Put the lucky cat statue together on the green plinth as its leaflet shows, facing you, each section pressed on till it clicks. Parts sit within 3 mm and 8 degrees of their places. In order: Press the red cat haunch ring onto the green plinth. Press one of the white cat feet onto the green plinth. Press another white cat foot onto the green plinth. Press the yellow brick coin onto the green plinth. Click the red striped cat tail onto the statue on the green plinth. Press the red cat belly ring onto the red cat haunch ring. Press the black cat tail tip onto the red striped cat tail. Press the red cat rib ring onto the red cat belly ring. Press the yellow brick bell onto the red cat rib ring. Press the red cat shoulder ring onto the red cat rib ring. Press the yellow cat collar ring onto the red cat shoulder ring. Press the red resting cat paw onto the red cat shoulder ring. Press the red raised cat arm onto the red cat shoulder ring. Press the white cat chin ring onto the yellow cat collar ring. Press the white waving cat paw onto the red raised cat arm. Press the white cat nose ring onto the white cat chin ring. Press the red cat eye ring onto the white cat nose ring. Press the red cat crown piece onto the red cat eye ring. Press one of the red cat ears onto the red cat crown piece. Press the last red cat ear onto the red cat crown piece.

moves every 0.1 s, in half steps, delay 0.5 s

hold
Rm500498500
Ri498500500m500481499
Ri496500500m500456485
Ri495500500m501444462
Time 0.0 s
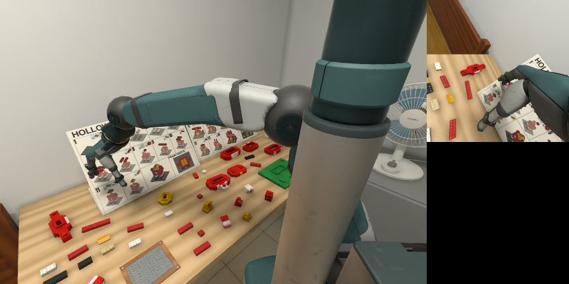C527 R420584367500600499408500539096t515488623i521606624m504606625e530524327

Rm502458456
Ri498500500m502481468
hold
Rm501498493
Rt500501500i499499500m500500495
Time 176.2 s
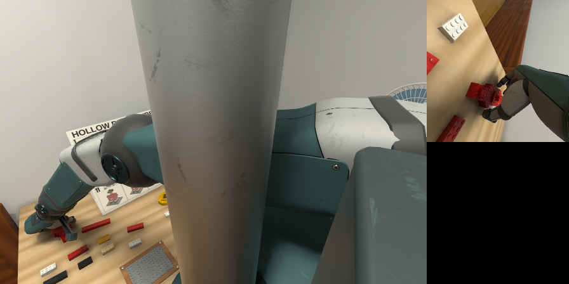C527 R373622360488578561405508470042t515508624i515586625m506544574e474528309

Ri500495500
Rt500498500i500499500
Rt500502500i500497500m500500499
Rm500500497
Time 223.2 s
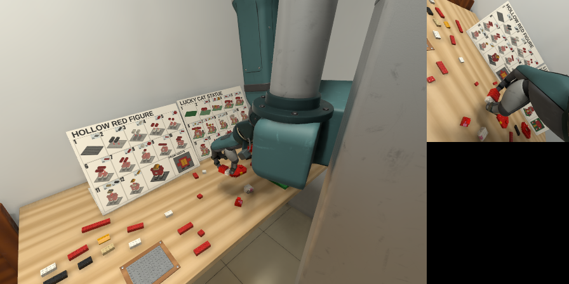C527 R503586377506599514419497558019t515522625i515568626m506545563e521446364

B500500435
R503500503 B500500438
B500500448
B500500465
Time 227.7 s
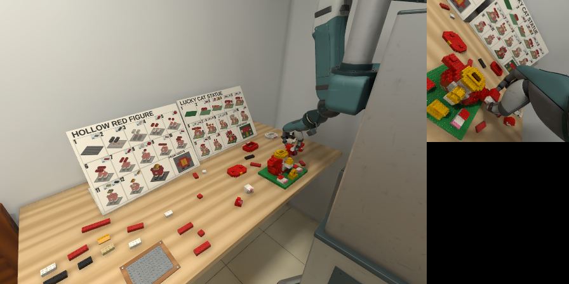C527 R577600437511599513435497576019t515522625i515568626m506545563e586461424

R500504500
hold
hold
R500508500t501515497i502487497
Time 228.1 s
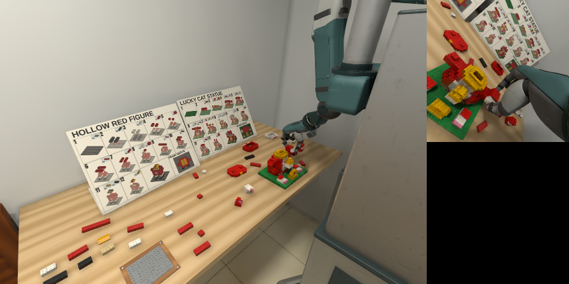C527 R577602437511599513435497576019t515522625i515568625m506545563e586463424

R500514500t502524493i503479493m500500501
R500518500t503528491i504475491
R500522500500500500500
hold
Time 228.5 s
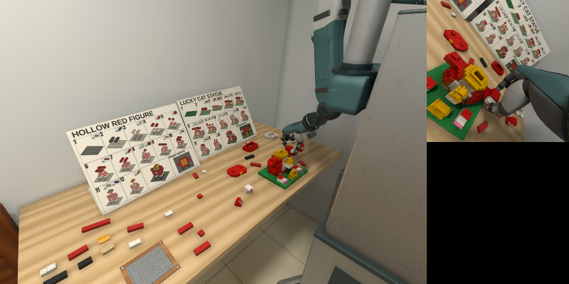C527 R577602437511599513435497576019t515522625i515568625m506545563e586463424

Rm500500499
hold
hold
R500508500
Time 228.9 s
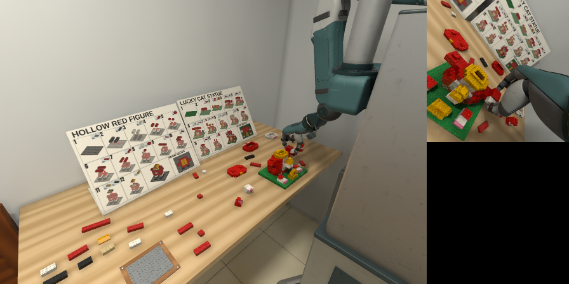C527 R577603437510599513435497576018t514523624i515567625m506545563e585465425

R500498500t502521495i503481494
R499498502t501507499i501493499
R500498500t500499500i500501500
R500498500t500497500i500503500
Rt500496500i500505500
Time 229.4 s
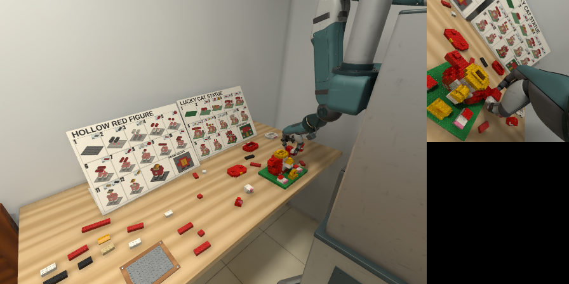C527 R577603437510599514435496576018t514523624i515567625m506545563e586464425

Rt500493500i500509500m500499505
Rm500498507
Rt500498500i500505500m500499509
Rm500500506
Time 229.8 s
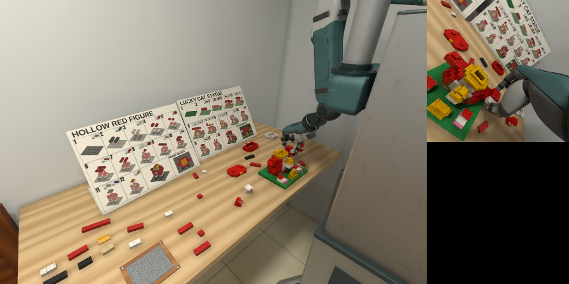C527 R577602437511599513435497576021t515521624i515569625m506545563e586463424

R500496500t501506500i501495500m500501505
R502476501t501508499i501493499m500501502
R505456504503500499500t500504500i500496500m500500502
R523450527507498494500t501508499i501493499m500500499
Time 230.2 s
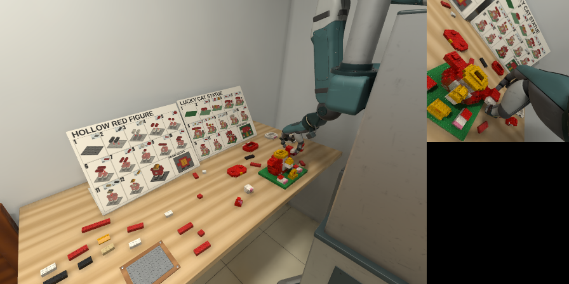C527 R577602437511599513435497576031t514515624i515577625m506543568e586463424

R542460555512496488500t500498501i500501501m500500501
R559486575516496483500t501507499i501493499m500500499
R569510588519494480500t499497501i499503501m500500501
R573530590519494475500
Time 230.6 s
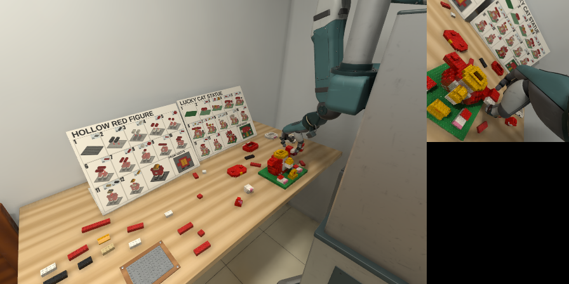C527 R577599437511599513435497576023t515520624i515573625m506544574e587459423

R570540586517492475500
R565550577516494478500t500498500i500502500
R554558566514494482500
R538560544510496487500
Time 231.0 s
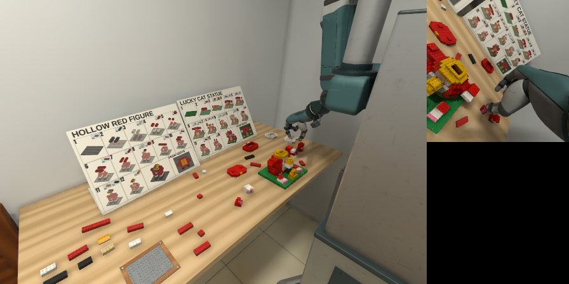C527 R586593449519596522433496574017t516524624i516569625m507543573e597456427

R520556524506496492500
R509536508
hold
hold
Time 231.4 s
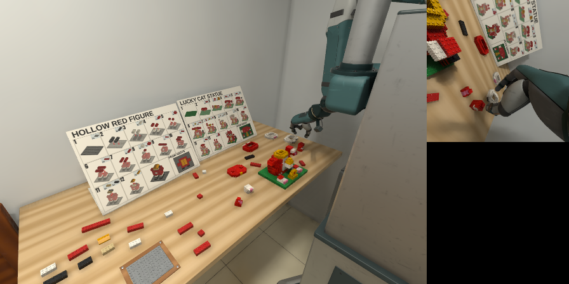C527 R600602466532588534429498570023t515521625i515573626m507543574e606467433

hold
R500514500
R500528500
R501538498
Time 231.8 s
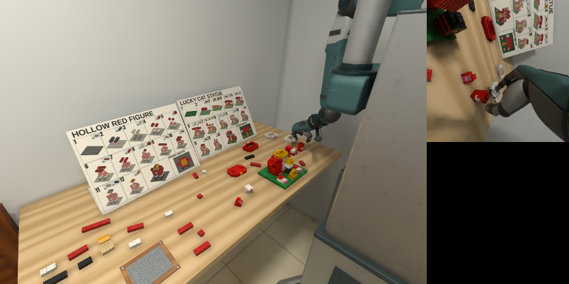C527 R604611471536585538428500569023t515520624i515573626m507543574e608476435

R501538498t500501500i500499500
R499532497t500505499i500495499m500500499
R498524499t500503500i500496500m499500500
Rt500504499i500496499m500500499
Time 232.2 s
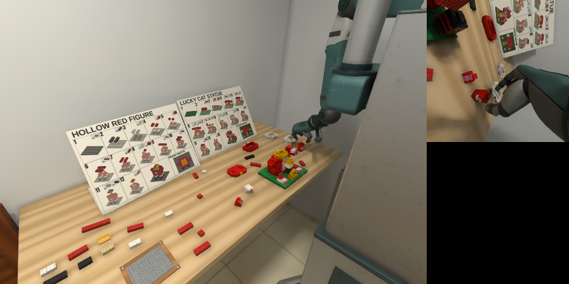C527 R604612471536585538428500569023t515520624i515573626m507543574e608478436

R500506500t500500501i500499500m500500501
Rt500502500i500497500m500500499
Rt500502500i500497500m500500501
Rt500505500i500496500
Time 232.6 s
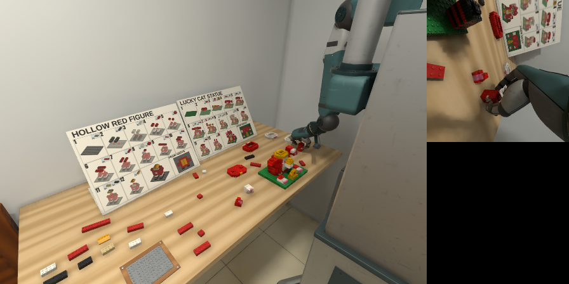C527 R604620471536585538428500569020t515523624i515571625m507543574e608485436

Ri500496500
Rt500504500i500496500
Rt500504500i500496500
Rt500502499i500498499m500500499
